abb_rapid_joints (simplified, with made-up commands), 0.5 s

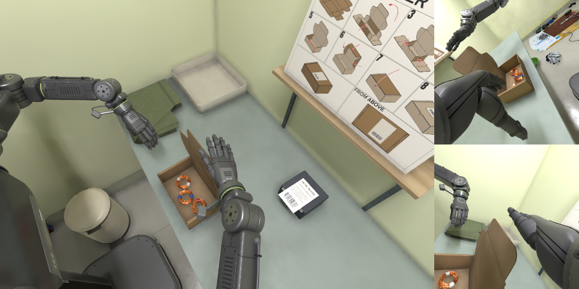R joints 60 48 -62 101 113 -39 -24, 522 -49 1062, -4 58 -81, 50 72 49, 25, tips 47 87 62, 23 121 82, 3 129 86, -15 122 82, -33 102 74. L joints 31 73 -42 114 107 -56 -53, 418 234 955, 3 -13 -99, -23 96 -14, 81, tips 13 11 103, 17 -89 104, 3 -89 105, -11 -90 102, -24 -88 86. Torso joints 763. Base. Camera 376 -316 1650, 30 46 -84, 82 -57 -2
T_ROB_R: MoveAbsJ [60.1,47.7,-61.9,101.2,112.7,-38.9,-24.3], v10, fine, tool0;
T_ROB_R: g_MoveTo 24.8;
T_ROB_R: Set_thumb [46.9,87.2,62.5];
T_ROB_R: Set_index [22.6,120.6,81.6];
T_ROB_R: Set_middle [3.3,128.6,85.6];
T_ROB_R: Set_ring [-14.7,121.6,81.8];
T_ROB_R: Set_little [-33.3,101.8,73.5];
T_ROB_L: MoveAbsJ [31.0,72.5,-41.9,114.1,106.8,-56.1,-53.3], v10, fine, tool0;
T_ROB_L: g_MoveTo 80.6;
T_ROB_L: Set_thumb [12.9,10.9,103.0];
T_ROB_L: Set_index [17.5,-89.3,104.0];
T_ROB_L: Set_middle [3.0,-89.1,105.4];
T_ROB_L: Set_ring [-10.8,-90.2,102.3];
T_ROB_L: Set_little [-23.5,-87.9,85.7];
Set_torso [762.6];
Set_base [0.0,0.0,0.0];

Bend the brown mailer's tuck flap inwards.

T_ROB_R: MoveAbsJ [52.9,49.6,-61.9,104.8,110.8,-33.6,-28.9], v100, fine, tool0;
T_ROB_R: g_MoveTo 24.6;
T_ROB_R: Set_thumb [46.7,87.3,62.5];
T_ROB_R: Set_index [22.5,120.8,81.6];
T_ROB_R: Set_middle [3.3,128.4,86.2];
T_ROB_R: Set_ring [-14.7,120.9,82.3];
T_ROB_R: Set_little [-33.8,103.5,71.1];
T_ROB_L: Set_thumb [12.9,10.3,103.6];
T_ROB_L: Set_index [17.4,-89.6,104.6];
T_ROB_L: Set_middle [3.1,-88.9,105.3];
T_ROB_L: Set_ring [-10.7,-89.5,102.2];
T_ROB_L: Set_little [-23.5,-88.1,85.6];
Set_base [0.1,0.0,0.0];
